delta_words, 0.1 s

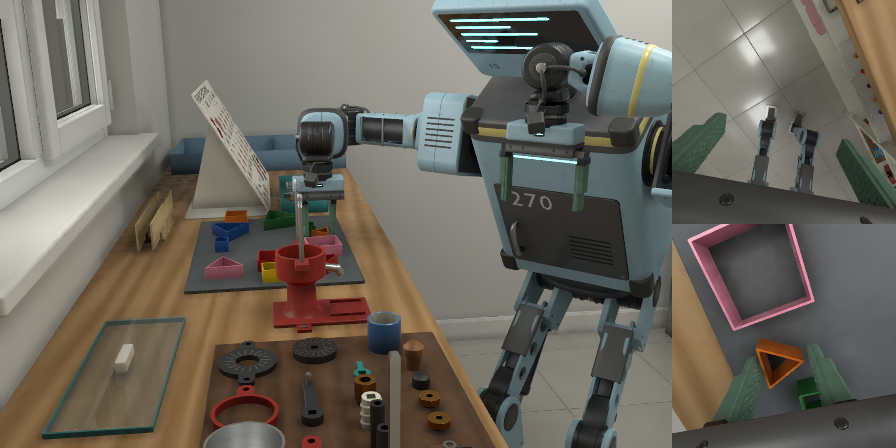R -47 444 1504, -1 100 0, -100 -1 -9, 46. L 326 277 1097, 0 100 0, -78 0 63, 110. Base. Camera 1328, -1 28 96, 100 2 0

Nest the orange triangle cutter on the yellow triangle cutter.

R right 0 close 11 B500500500
